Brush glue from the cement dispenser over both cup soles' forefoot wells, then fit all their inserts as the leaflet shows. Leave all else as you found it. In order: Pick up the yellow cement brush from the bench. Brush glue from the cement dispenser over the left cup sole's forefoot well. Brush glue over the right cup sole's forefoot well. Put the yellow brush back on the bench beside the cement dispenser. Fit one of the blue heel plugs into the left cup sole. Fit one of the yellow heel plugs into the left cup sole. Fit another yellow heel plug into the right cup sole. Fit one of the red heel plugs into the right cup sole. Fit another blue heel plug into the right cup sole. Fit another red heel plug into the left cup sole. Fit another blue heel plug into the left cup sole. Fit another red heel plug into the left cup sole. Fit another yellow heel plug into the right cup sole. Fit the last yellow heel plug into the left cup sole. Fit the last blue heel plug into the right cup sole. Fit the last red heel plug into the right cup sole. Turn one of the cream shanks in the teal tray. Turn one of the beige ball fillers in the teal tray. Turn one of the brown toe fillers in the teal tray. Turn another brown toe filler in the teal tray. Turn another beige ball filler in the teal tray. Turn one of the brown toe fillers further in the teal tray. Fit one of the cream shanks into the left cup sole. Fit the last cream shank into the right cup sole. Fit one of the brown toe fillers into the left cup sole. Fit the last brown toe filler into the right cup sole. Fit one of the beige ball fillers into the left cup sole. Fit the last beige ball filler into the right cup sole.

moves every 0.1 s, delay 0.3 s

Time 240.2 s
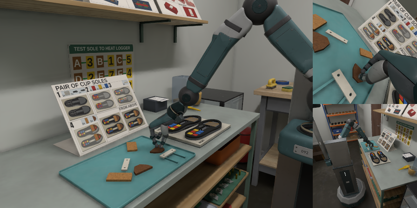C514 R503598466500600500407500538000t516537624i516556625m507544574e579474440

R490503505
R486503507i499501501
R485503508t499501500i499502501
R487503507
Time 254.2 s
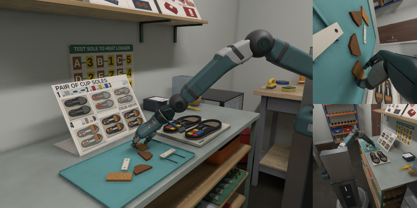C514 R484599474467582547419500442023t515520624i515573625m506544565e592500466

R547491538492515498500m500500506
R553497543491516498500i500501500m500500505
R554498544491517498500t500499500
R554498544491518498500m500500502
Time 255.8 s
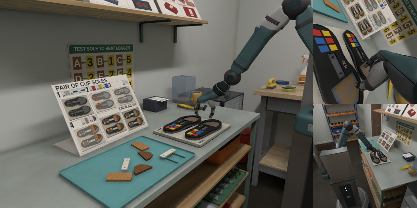C514 R563587534502598517408495538032t515514624i515580625m506543574e632465487

R553503542494524502500
R539510531496517501500
R523515518498509500500
R510511509
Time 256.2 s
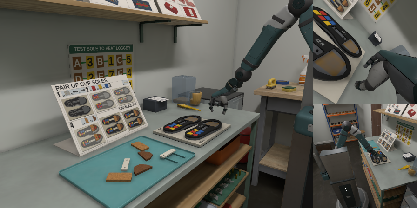C514 R587587553503600504430499571033t514513624i515580625m506543574e642463493

R504504504500501500500
hold
R502500501
hold
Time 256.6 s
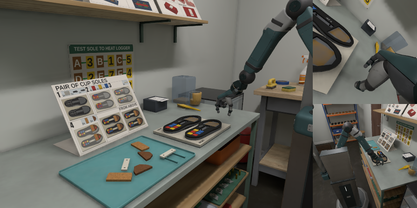C514 R592591557503600502436500577033t514513624i515580625m506543574e642465497

hold
hold
B503500500
B510500500
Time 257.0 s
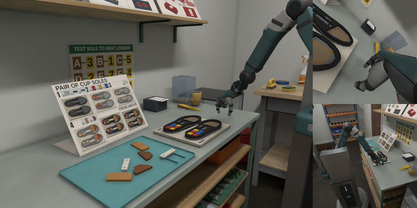C514 R593591557503600502436500577033t514513624i515580625m506543574e642465497

B517500501
B524500501
B531500501
B538500501
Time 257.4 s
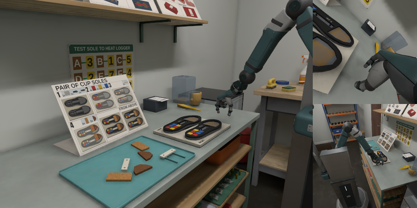C514 R592591556503600502436500577033t514513624i515580625m506543574e641465496

B544500502
B550500502
B555500502
B559500502
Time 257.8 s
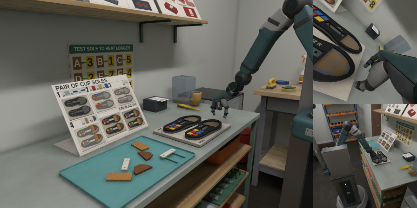C514 R580591543503600502436500577033t514513624i515580625m506543574e630465483

B564500503
B568500503
B571500503
B573500503
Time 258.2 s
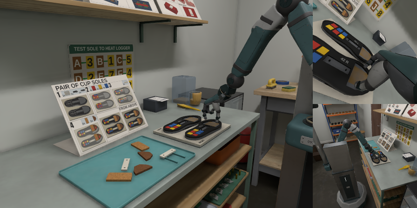C514 R567591526503600502436500577033t514513624i515580625m506543574e619465469

B574500503
B575500503
B575501503
B575501503
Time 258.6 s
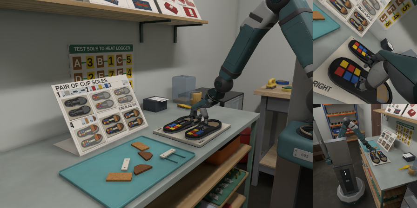C514 R547591503503600502435500576033t514513624i515580625m506543574e599465447

B574500502
B571500501
B569500502
B566500502
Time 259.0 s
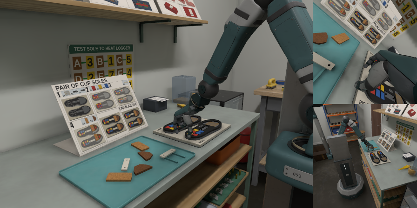C514 R526591477503600502434500575033t514513624i515580625m506543574e579465422

B562500502
B557500503
B552500502
B547500502
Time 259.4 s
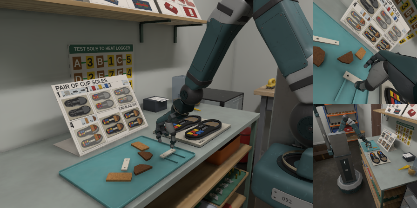C514 R507591455503600502434500575033t514513624i515580625m506543574e561465399

B541500502
B534500502
B527500501
B521500500
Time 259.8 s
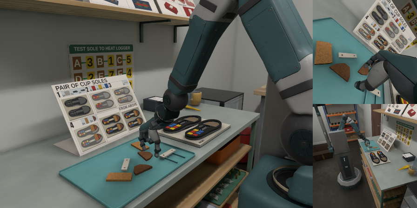C514 R493591438503600502433500575033t514513624i515580625m506543574e546465381

B514500500
hold
hold
hold
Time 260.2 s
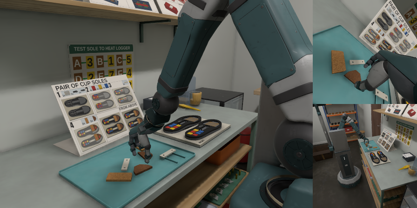C514 R486591429503600502433500574033t514513624i515580625m506543574e539465372

hold
hold
hold
hold
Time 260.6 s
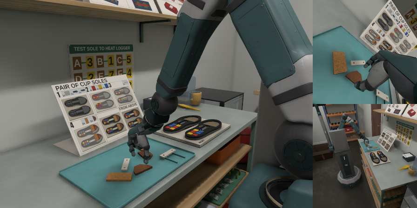C514 R486591429503600502433500574033t514513624i515580625m506543574e538465371

hold
hold
hold
hold
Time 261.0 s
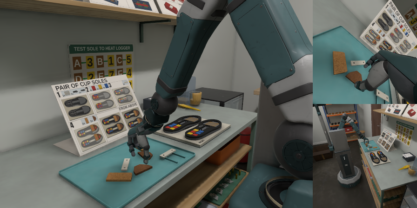C514 R486591429503600502433500574033t514513624i515580625m506543574e538465371

R502510502500500500500
R503521504501501500500
R502524504
R501521502t500505500i500495500
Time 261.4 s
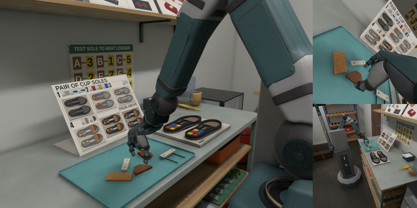C514 R486591429503600502433500574033t514513624i515580625m506543574e538465371

R501512501
Ri500495500
R500501500t500504500i500496500
Rt500504500i500496500
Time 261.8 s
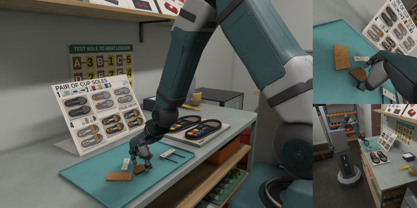C514 R487600430503600503434500575031t515515624i515578625m506543574e534470377

hold
Rt501504500
Rt501502500
Rt501506499i501494499m500500498
